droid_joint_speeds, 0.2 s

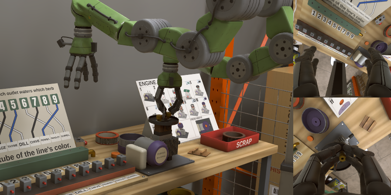R joints 12 -29 77 58 130 135 -93, 446 -274 198, 0 0 -100, -86 -51 0, 4, tips 18 -10 145, 18 11 144, -18 16 147, -18 -16 147. L joints -15 34 51 25 125 142 -122, 628 50 332, 0 0 -100, 14 -99 0, 126, tips 18 74 147, 18 -74 147, -18 -74 147, -18 74 147. Torso joints 847. Base. Camera -265 1408 635, 42 -88 -21, -90 -44 5

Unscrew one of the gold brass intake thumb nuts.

[-0.01, 0.01, -0.01, -0.01, -0.01, 0.00, -0.01, 1.00, 0.000, 0.030, -0.013, 0.000, -0.044, -0.019, 0.000, -0.044, -0.022, 0.000, 0.042, -0.022, 0.00, 0.00, 0.00, 0.00, 0.00, 0.00, 0.00, 0.00, 0.000, 0.000, 0.000, 0.000, 0.000, 0.000, 0.000, 0.000, 0.000, 0.000, 0.000, 0.000, 0.000, 0.000, 0.000, 0.00]
